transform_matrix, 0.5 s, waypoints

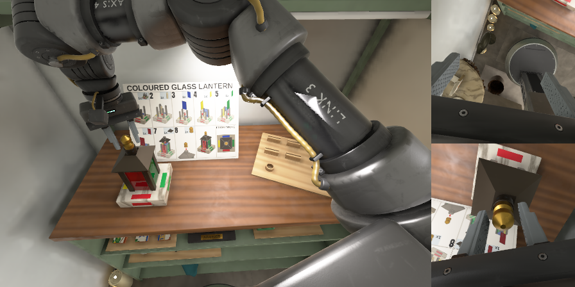R 531 67 224, -1 0 -100, -16 99 0, 40. L 298 271 407, 16 7 -98, -13 -99 -9, 110. Base. Head -21 44. Camera 127 -30 540, 67 -26 -69, -37 -93 0
right matrix: -0.987 -0.162 -0.006 0.531 -0.162 0.987 -0.003 0.067 0.007 -0.002 -1.000 0.224; gripper: 0.040
left matrix: 0.978 -0.132 0.159 0.298 -0.144 -0.987 0.067 0.271 0.149 -0.088 -0.985 0.407; gripper: 0.110
base: 0.000 0.000 0.000
head: -0.374 0.763

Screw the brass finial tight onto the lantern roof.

right matrix: -0.964 -0.263 0.035 0.500 -0.262 0.965 0.023 0.076 -0.040 0.013 -0.999 0.279
left matrix: 0.978 -0.132 0.159 0.298 -0.144 -0.987 0.066 0.271 0.149 -0.088 -0.985 0.407
head: -0.372 0.763
